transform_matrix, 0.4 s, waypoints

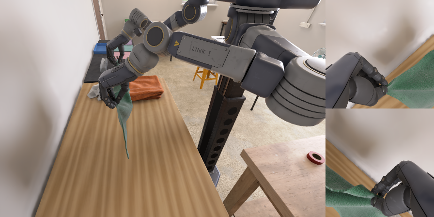R 506 -135 1189, 12 2 -99, 98 17 12, 3, tips 15 33 125, 23 50 126, 5 51 126, -13 48 123, -28 49 109. L 500 238 1215, 14 -2 -99, -97 18 -15, 0, tips 16 -40 123, 21 -50 125, 4 -46 125, -13 -47 122, -27 -49 109. Base. Camera 448 661 1507, -19 -76 -62, -98 22 4
right matrix: -0.171 0.978 0.118 0.506 0.985 0.170 0.018 -0.135 -0.002 0.119 -0.993 1.189; gripper: 0.003; thumb: 0.015 0.033 0.125; index: 0.023 0.050 0.126; middle: 0.005 0.051 0.126; ring: -0.013 0.048 0.123; little: -0.028 0.049 0.109
left matrix: -0.180 -0.973 0.144 0.500 -0.984 0.178 -0.024 0.238 -0.002 -0.146 -0.989 1.215; gripper: 0.000; thumb: 0.016 -0.040 0.123; index: 0.021 -0.050 0.125; middle: 0.004 -0.046 0.125; ring: -0.013 -0.047 0.122; little: -0.027 -0.049 0.109
base: 0.000 0.000 0.000

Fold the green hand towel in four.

right matrix: -0.173 0.976 0.132 0.510 0.985 0.171 0.023 -0.148 0.000 0.134 -0.991 1.230; gripper: 0.000; thumb: 0.018 0.062 0.113; index: 0.019 0.034 0.119; middle: 0.005 0.042 0.122; ring: -0.013 0.046 0.122
left matrix: -0.180 -0.973 0.145 0.511 -0.984 0.179 -0.024 0.238 -0.003 -0.147 -0.989 1.232; thumb: 0.018 -0.061 0.114; index: 0.019 -0.036 0.119; middle: 0.005 -0.040 0.121
